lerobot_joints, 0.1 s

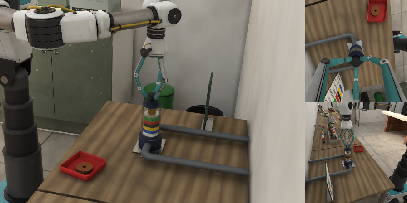R joints 93 30 -87 76 -89 94 85, 603 -89 207, 0 1 -100, -77 64 0, 28, tips 0 -20 199, 17 10 199, -18 11 199. Torso joints 389. Base. Camera 918 -1272 739, -23 88 -41, 96 28 5
{"j1.pos": 93.3, "j2.pos": 29.7, "j3.pos": -87.1, "j4.pos": 75.6, "j5.pos": -89.3, "j6.pos": 94.1, "j7.pos": 85.3, "grip.pos": 16, "thumb_x.pos": 0.0, "thumb_y.pos": -20.2, "thumb_z.pos": 199.0, "index_x.pos": 16.8, "index_y.pos": 10.2, "index_z.pos": 199.2, "middle_x.pos": -17.7, "middle_y.pos": 10.5, "middle_z.pos": 198.9, "t1.pos": 389.3, "forward.pos": 0.0, "left.pos": 0.0, "turn_left.pos": 0.0}

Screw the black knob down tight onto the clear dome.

{"j1.pos": 93.7, "j2.pos": 29.6, "j3.pos": -87.6, "j4.pos": 75.4, "j5.pos": -89.1, "j6.pos": 93.8, "j7.pos": 123.9, "grip.pos": 7, "thumb_x.pos": 0.0, "thumb_y.pos": -3.3, "thumb_z.pos": 194.1, "index_x.pos": -3.9, "index_y.pos": -1.8, "index_z.pos": 191.4, "middle_x.pos": 0.4, "middle_y.pos": -5.1, "middle_z.pos": 190.9, "t1.pos": 388.6, "forward.pos": 0.2, "left.pos": -0.1, "turn_left.pos": 0.0}
